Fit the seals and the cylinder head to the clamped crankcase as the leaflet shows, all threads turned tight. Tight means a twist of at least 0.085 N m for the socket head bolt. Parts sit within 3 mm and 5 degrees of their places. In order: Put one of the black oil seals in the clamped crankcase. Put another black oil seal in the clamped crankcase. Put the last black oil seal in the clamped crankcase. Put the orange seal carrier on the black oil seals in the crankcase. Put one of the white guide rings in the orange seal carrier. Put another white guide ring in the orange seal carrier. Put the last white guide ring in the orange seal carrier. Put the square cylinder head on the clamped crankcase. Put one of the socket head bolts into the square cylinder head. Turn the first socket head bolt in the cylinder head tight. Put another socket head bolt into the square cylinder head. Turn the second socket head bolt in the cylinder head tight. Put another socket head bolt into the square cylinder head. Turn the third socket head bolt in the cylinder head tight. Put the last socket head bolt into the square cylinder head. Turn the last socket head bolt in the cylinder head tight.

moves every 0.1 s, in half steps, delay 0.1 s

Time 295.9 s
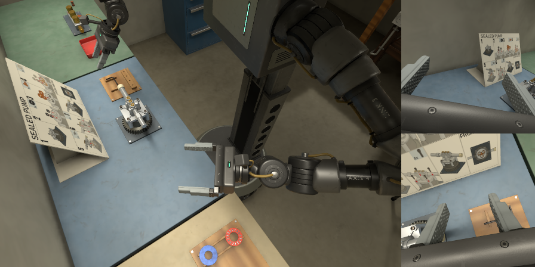C558 R400665437448581473455500589060e415576504 L490641315401507508508505600111e617614298

hold
hold
hold
hold
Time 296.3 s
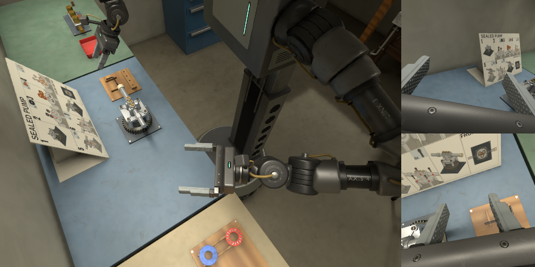C558 R400665437448581473455500589060e415576504 L490641315401507508508505600111e617614298

hold
hold
hold
hold
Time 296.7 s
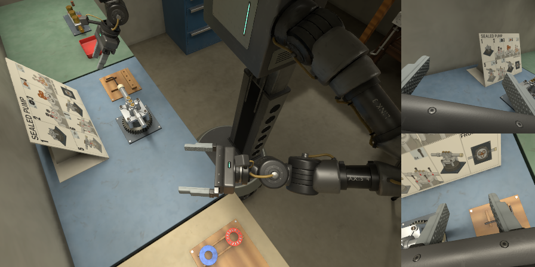C558 R400665437448581473455500589060e415576504 L490641315401507508508505600111e617614298

hold
hold
hold
hold
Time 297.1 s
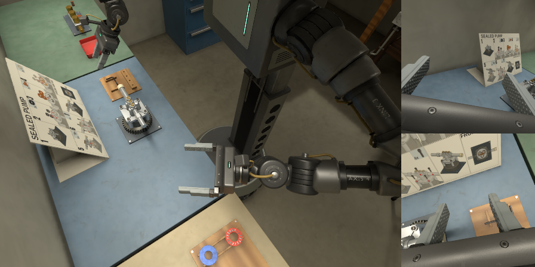C558 R400665437448581473455500589060e415576504 L490641315401507508508505600111e617614298

done
